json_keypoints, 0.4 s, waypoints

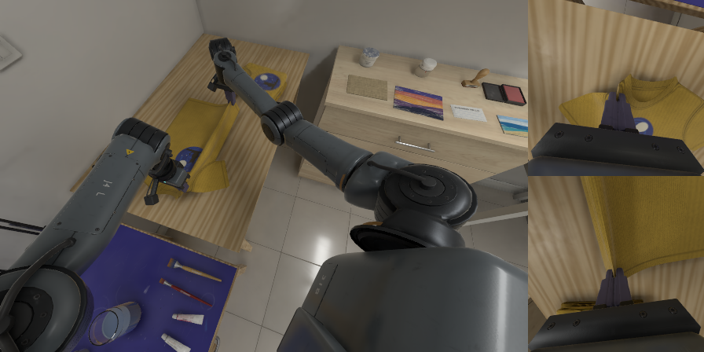R 672 -498 65, -1 0 -100, 96 27 -1, 5. L 553 -79 65, 1 0 -100, 96 27 1, 4. Base. Head -56 65. Camera 194 -50 635, 24 -35 -90, -83 -56 0
{"right": {"points": [672.2, -497.7, 185.0, 659.8, -501.5, 65.1, 683.4, -494.8, 64.9]}, "left": {"points": [551.8, -79.3, 185.0, 564.1, -76.2, 65.1, 541.3, -82.6, 64.9]}, "base": [0.0, 0.0, 0.000], "head": [-0.975, 1.131]}

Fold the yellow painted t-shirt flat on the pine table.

{"right": {"points": [672.5, -497.8, 224.2, 660.5, -501.4, 104.3, 683.2, -495.0, 104.2]}, "left": {"points": [552.2, -79.1, 223.6, 563.2, -76.6, 103.7, 543.1, -82.2, 103.6]}, "base": [0.1, 0.0, 0.000]}
